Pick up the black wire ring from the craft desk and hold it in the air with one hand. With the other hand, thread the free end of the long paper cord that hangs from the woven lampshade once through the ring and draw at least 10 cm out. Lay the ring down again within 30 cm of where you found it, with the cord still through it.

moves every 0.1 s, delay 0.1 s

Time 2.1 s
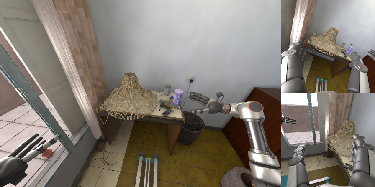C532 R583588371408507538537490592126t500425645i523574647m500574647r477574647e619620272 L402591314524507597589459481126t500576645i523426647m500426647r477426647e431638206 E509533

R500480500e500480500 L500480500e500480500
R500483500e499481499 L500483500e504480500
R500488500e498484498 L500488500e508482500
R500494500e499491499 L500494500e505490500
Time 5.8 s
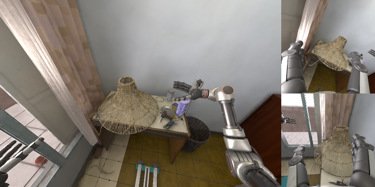C537 R562589382403507524523490597126t500425645i523574647m500574647r477574647e612618289 L392592299509507599591459494126t500576645i523426647m500426647r477426647e438636198 E501537

hold
hold
hold
hold
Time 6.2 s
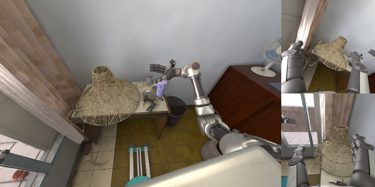C544 R524587394400507500499490599126t500425645i523574647m500574647r477574647e595616316 L379590272485507599590459517126t500576645i523426647m500426647r477426647e449634185 E486545

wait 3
Li500497499r500497499
Li500489495r500489495
Li500480489r500480489
Li500481489r500481489
Li500484489r500484489
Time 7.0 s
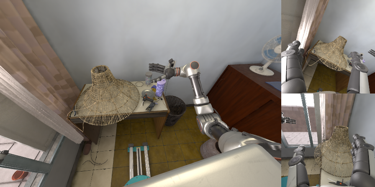C544 R522587394400507499498490599126t500425645i523574647m500574647r477574647e594616317 L379590271484507598589459518126t500576645i523416642m500426647r477416642e449634184 E486545

Li500488491r500488491
hold
hold
hold
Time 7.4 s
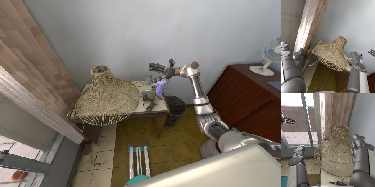C544 R522587394400507499498490599126t500425645i523574647m500574647r477574647e594616317 L379590271484507598589459518126t500576645i523398630m500426647r477398630e449634184 E486545

Ri500503499r500503499
Ri500512495r500512495
Ri500518491r500518491
Ri500518490r500518490
Ri500518487r500518487
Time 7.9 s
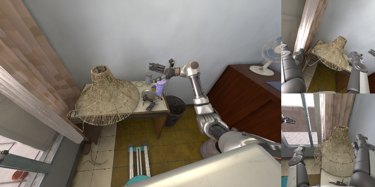C544 R522587394400507499498490599126t500425645i523584643m500574647r477584643e594616317 L379590271484507598589459518126t500576645i523397629m500426647r477397629e449634184 E486545

Ri500513490r500513490
hold
Ri500504496r500504496
Rt500501500i500502498m500499500r500502498 Lt500499500m500501500
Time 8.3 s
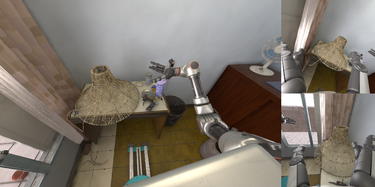C544 R522587394400507499498490599126t500424645i523599632m500574647r477599632e594616317 L379590271484507598589459518126t500576645i523397629m500426647r477397629e449634184 E486545

R498504500500500499500t500507500m500494500 L499503506500501498500t500493500m500507500
R496509500500501497500t500512500m500488500 L498508515499501495500t500488500m500512500
R494513500500502496500t500511500m500489500 L497512522499502492500t500489500m500511500
R493516500500502495500t500510499m500490499 L497514526499503491500t500490499m500511499
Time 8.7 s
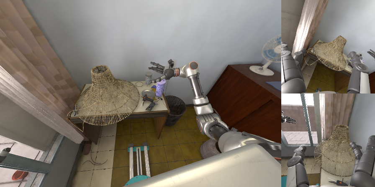C544 R521589394400509499498490599119t500430646i523602630m500567647r477602630e594617317 L379591274485508599588456517119t500569646i523397629m500433647r477397629e447635185 E486545

R492518499500502494500t500508499m500489499 L497516528498503490500t500493500m500511500
R491519500501503493500t500506500m500489500 L497517530498503490500t500494500m500511500
R491520500501503493500t500506500m500488500 L498516531497503490500t500494500m500512500
R490521499501502493500t500507500m500487496 L499516532496504490500t500493500m500512497
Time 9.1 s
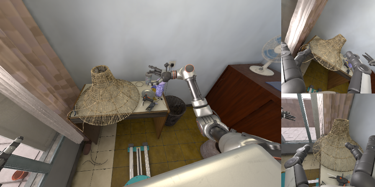C544 R519595394401516502501490599097t500440645i523602630m500555646r477602630e594618315 L378597285490511599582445514098t500560645i523397629m500445647r477397629e440638190 E486545

R490522499501503493500t500508500m500488493 L500515532495504491500t500492499m500512492e478506519
R490522499501503493500t500509500m500487487 L500515532495503491500t500492499m500513486
R491521498501502492500t500509499m500488487 L501515532494503491500t500491499m500512487
R491521499501502492500t500509496m500490491 L502515532494504492500t500491496m500511491
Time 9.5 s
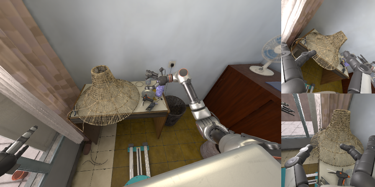C544 R514607394404528507504488599072t500448645i523602630m500537640r477602630e594620313 L378605301499518598573433514071t500552645i523397629m500463639r477397629e431641199 E486545

R491522499502503492500t500509493m500490496 L503515531493504493500t500490493m500510497
R490522498502503493500t500509490m500490499 L503516531492504493500t500491490m500510499
R490521497502502493500t500511487m500488500 L504516532492504493500t500489487m500510500e480502525
R490521498502502492500t500511490m500495500 L504515532491503493500t500489490m500505500e481501527
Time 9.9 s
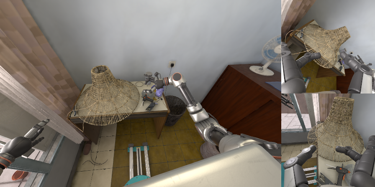C544 R510616393408538511506485599047t500460639i523602630m500524631r477602630e593622311 L379613315507528596565426517047t500540639i523397629m500476631r477397629e421642207 E486545

R490522498502503492500t500509494m500495500 L504516531490503494500t500491494m500504500e480499526
R490522497502503493500t500507498 L504517531490503495500t500493498e481498526
R491521497503502493500t500506500 L504517530489502495500t500494500m500502500e482498527
R491521497503502492500t500507500 L504517530489501496500t500492500
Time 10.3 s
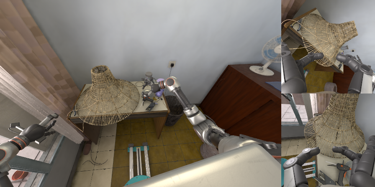C544 R506625393413547515507482598030t500470629i523602630m500518631r477602630e591624309 L381619327514539591560423523031t500529629i523397629m500481631r477397629e413642219 E486545

R490521497503502492500t500507500 L504519530488501497500t500494500
R490521497503502492500 L503520529488501497500t500495500
R490521497503502492500t500505500 L501520528488500497500t500496500
R490521497504502492500t500504500 L500521527487500498500t500500499m500502499e489493531
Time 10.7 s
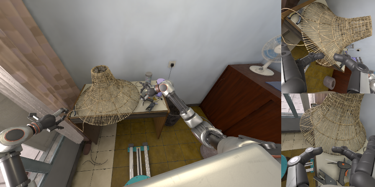C544 R501635391420557520507476597021t500478629i523602630m500516631r477602630e588626308 L383629342520554582555425537022t500522629i523397629m500483631r477397629e405639231 E486545

R489521496504502493500t500501499m500496499 L499521527487499499500t500500499m500500499e491492531
R489521496504502493500m500499500 L497522526487498499500t500499499m500502499e491491530
R490521496504501492500t500501500m500501500 L495522525488497500500t500497499i500502502m500505498r500502502e492490528
R489520496504501492500t500502500m500502500 L494522524488496501500t500494498i500506505m500508496r500506505e493489528
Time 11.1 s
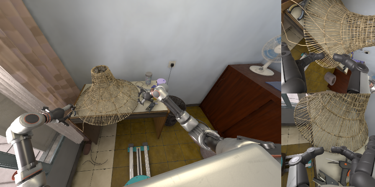C544 R497644390427564525507471595017t500481629i523602630m500515630r477602630e584629306 L383637353520567571553431549020t500521629i523397629m500484630r477397629e401636245 E486545

R489519496504501493500m500501500 L492521523488496502500t500498501i500500499m500498501r500500499e493488528
R489520496505501493500 L489521522488495502500t500500501i500498498r500498498e493487528
R489519496505501493500 L488521521489494502500e488484524
R490517496504501494500 L487520520489494502500e480480521
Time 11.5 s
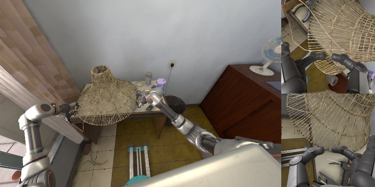C544 R492654388436570531504463593017t500482629i523602630m500516631r477602630e580631304 L379649364515581557550444566015t500518628i523399631m500486630r477399631e398631257 E486545

R491516496504501494500 L484519518490494503500e477477519
R491514496504501495500 L483517516491493503500e478476519
R492513497504501495500 L484515514492493503500e483478518
R493511497503501496500 L485513512493494503500e487480518
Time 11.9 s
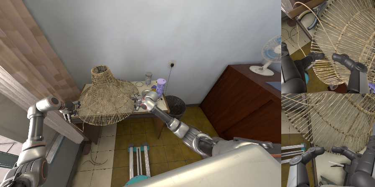C544 R488661387443574536502457590016t500482629i523602630m500516631r477602630e575633301 L372658372507589545545457578018t500519629i523397629m500483631r477397629e389621266 E486545

R493510497503500497500 L487510511494495503500e490481516
R494509498503500497500 L489508509496496502500e492483514
L494505505497497501500e495489509
R499501499
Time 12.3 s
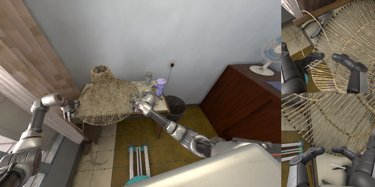C544 R485665386447575539500453589016t500482629i523602630m500516631r477602630e572634300 L367662376501593537541466585018t500519629i523397629m500483631r477397629e384612274 E486545

L500500500
hold
hold
L501505503500501500500
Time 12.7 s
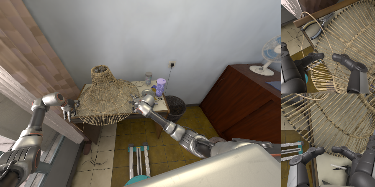C544 R485666386448575540500453588016t500482629i523602630m500516631r477602630e571634300 L365663377500593536539467586018t500519629i523397629m500483631r477397629e384611275 E486545

L502512507e500494506
L503517510e501492509
L502518511501501501500
L502518509
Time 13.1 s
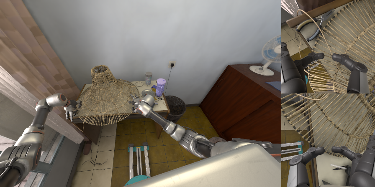C544 R485666386448575540500453588016t500482629i523602630m500516631r477602630e571634300 L366668380500594535540468586018t500519629i523397629m500483631r477397629e384609278 E486545

L501514507e503493510
L500509504e500493506
Le499498502
hold
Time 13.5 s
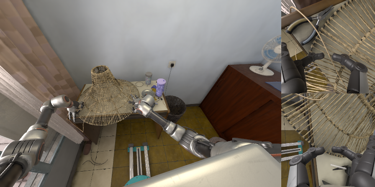C544 R485666386448575540500453588016t500482629i523602630m500516631r477602630e571634299 L367674383500593536541467585018t500519629i523397629m500483631r477397629e386607282 E486545

R500500500
hold
L500501501
L500502501
L500502501
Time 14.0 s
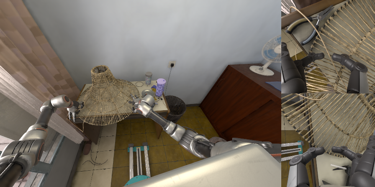C544 R485666386448575540500453588016t500482629i523602630m500516631r477602630e571634300 L367674383500593536541467585018t500519629i523397629m500483631r477397629e386607282 E486545

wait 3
Lt500498500m500501500
Lt500494500m500505500
hold
L500502500m500505500
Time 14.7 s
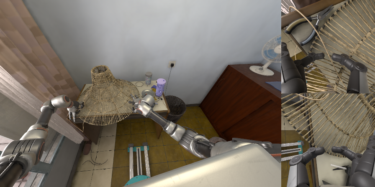C544 R485666386448575540500453588016t500482629i523602630m500516631r477602630e571634300 L367675383500593536541467585017t500518629i523397629m500483631r477397629e386607282 E486545

Lt500497500m500505500
Lt500497500m500505500
Lt500497500m500505500
Lt500496500m500505500
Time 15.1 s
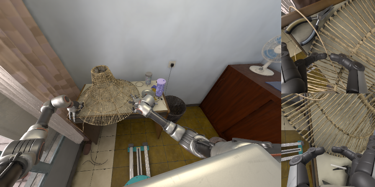C544 R485666386448575540500453588016t500482629i523602630m500516631r477602630e571634300 L366675383500593537541467585006t500513629i523397629m500490631r477397629e386607282 E486545

Lt500496500m500505500
Lt500496500m500505500
Lt500496500m500506499
Lt500496500
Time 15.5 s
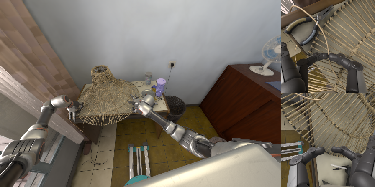C544 R485666386448575540500453588016t500482629i523602630m500516631r477602630e571634300 L366675383500593536541467585000t500510629i523397629m500494632r477397629e386607282 E486545

Lt500499499m500503498
Lt500498498i500504503m500506496r500504503
L500502500i500506505r500506505
Li500506505r500506505
